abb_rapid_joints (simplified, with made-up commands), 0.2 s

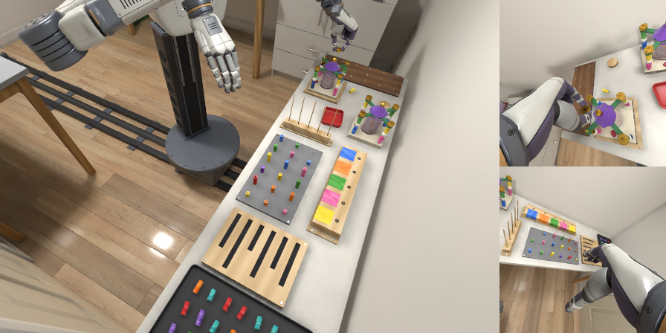R joints 91 46 -70 123 -114 97 -110, 504 -149 1088, 0 0 -100, 100 0 0, 96, tips 15 -12 123, 21 106 124, 4 106 125, -13 107 122, -28 104 102. L joints 107 70 -110 123 58 -95 108, 483 378 974, -1 0 -100, -56 -83 1, 7, tips 16 -31 124, 15 -61 125, 7 -45 63, -10 -43 56, -22 -42 50. Torso joints 672. Base. Camera 1014 -471 1517, -44 38 -81, 61 79 4
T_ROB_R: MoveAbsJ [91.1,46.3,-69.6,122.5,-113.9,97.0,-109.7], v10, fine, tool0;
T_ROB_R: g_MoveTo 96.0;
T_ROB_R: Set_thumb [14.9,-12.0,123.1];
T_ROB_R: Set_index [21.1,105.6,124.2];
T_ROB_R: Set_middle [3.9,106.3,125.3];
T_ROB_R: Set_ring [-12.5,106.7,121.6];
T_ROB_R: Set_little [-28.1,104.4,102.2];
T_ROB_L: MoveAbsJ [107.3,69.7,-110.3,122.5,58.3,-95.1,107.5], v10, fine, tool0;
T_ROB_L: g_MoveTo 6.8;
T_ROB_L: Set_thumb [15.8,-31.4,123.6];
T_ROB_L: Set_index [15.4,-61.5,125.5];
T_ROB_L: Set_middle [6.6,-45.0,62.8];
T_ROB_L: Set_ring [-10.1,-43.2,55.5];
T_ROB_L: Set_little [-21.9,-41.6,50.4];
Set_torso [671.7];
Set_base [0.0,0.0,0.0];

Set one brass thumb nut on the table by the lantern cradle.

T_ROB_R: MoveAbsJ [91.1,46.3,-69.6,122.5,-114.0,96.9,-109.7], v10, fine, tool0;
T_ROB_L: MoveAbsJ [106.0,74.6,-109.4,120.6,55.2,-76.8,81.7], v150, fine, tool0;
T_ROB_L: g_MoveTo 0.0;
T_ROB_L: Set_thumb [16.3,-46.4,118.7];
T_ROB_L: Set_index [17.7,-45.1,120.0];
T_ROB_L: Set_middle [6.6,-45.1,62.8];
T_ROB_L: Set_ring [-10.3,-43.5,55.3];
T_ROB_L: Set_little [-21.2,-40.8,51.0];
Set_base [-0.2,-0.1,0.0];
